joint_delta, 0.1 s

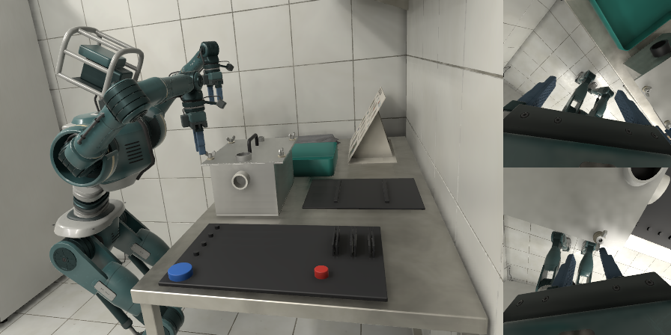R joints 124 29 -95 110 -59 91 55, 355 -68 204, 1 0 -100, 43 -90 1, 45. L joints 158 64 -119 106 -54 114 -108, 327 329 302, 0 0 -100, 49 -87 0, 110. Torso joints 266. Base. Camera 703 -1213 464, -16 95 -27, 99 14 -10

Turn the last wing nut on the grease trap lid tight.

R489470508475500502468499 L500500500500500500499500 B500500500
